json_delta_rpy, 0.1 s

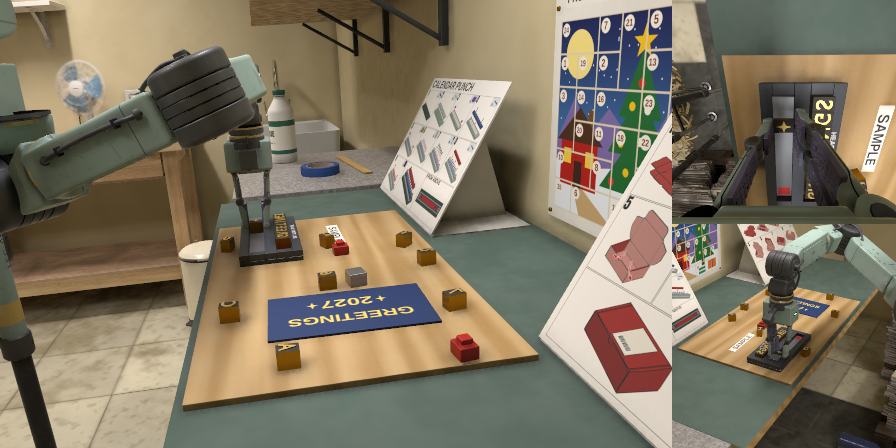R 557 186 907, -1 0 -100, 100 -1 -1, 25. Camera 584 -831 1177, 12 95 -28, 99 -14 -7

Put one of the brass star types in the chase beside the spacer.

{"arm": {"position": {"x": -0.7, "y": 0.3, "z": -0.1}, "rotation": {"roll": -0.1, "pitch": -0.4, "yaw": 0.0}, "grip": 0.29}}
